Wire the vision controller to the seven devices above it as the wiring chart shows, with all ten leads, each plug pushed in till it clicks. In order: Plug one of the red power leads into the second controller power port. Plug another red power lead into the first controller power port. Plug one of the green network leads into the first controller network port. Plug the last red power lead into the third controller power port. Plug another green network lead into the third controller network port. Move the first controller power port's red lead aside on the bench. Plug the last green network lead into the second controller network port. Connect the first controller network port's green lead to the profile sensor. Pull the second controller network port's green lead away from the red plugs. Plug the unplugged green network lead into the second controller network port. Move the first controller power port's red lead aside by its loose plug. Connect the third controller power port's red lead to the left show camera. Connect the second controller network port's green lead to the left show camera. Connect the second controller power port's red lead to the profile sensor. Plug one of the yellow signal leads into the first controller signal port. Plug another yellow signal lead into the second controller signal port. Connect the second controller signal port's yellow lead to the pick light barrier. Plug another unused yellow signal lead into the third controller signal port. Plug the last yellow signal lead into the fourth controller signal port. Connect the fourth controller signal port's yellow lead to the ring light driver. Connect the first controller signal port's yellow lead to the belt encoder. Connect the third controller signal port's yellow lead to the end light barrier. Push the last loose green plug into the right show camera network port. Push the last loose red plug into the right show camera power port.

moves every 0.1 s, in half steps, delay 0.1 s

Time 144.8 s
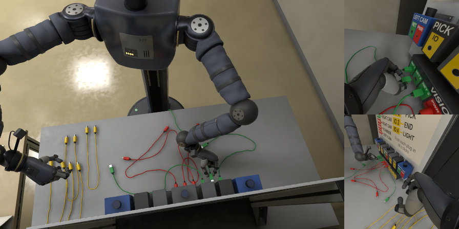C566 R404704292533588534572500430014t517526606i518568607m506543574r490540566l478540559e350651366 L548764292512567427401499483005t516468624i516442625m507455563r490457556l478459551e564673331

L501500492506508501500
L502502493e511508509
L501500492
L501500492
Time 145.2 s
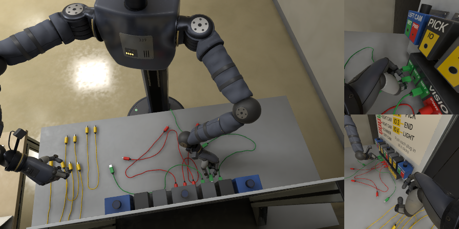C566 R404704292533588534572500430014t517526606i518568607m506543574r490540566l478540559e350651366 L548764291508570429401499488005t516468624i516442625m507455563r490457556l478459551e568673333

L500498490
L500498490
hold
Lt501492498i501509498
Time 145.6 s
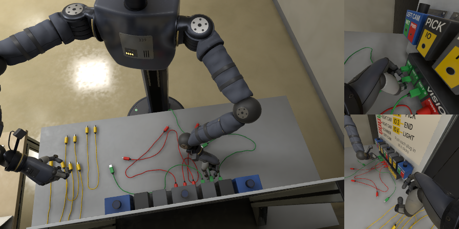C566 R404704292533588534572500430014t517526606i518568607m506543574r490540566l478540559e350651366 L548764289508570429401499488005t516468624i516442625m507455563r490457556l478459551e567673333

Lt501490497i502511497
Lt501488497i502513496
L499500496t501486496i502514495m500500499
Lt502485495i503516494
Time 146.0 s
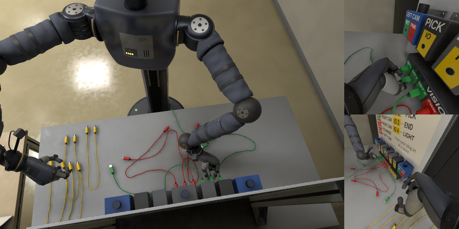C566 R404704292533588534572500430014t517526606i518568607m506543574r490540566l478540559e350651366 L548764289508570429401499488005t516468624i516442626m507455563r490457556l478459551e567673333

Lt502484495
Li503517493
hold
hold
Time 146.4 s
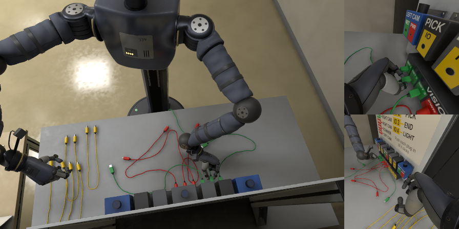C566 R404704292533588534572500430014t517526606i518568607m506543574r490540566l478540559e350651366 L548764289508570429401499488004t516468624i517442626m507455563r490457556l478459551e567673333

L499500491494500499500t503480493i504520492
L497500485487500499500t504469486i506530485m500500501
L495500479484500499500t504466484i505534481
L494500475486500498500t505467484i503535480
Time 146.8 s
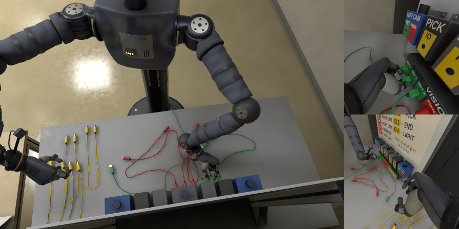C566 R404704292533588534572500430014t517526606i518568607m506543574r490540566l478540559e350651366 L548764289509568427401499487003t516467624i520442626m507455563r490457556l478459551e567674332

L494502475489502498500
L496500471489502498500i507534481m500500499
L498500467
L496500468496502501500t505468485i507536480
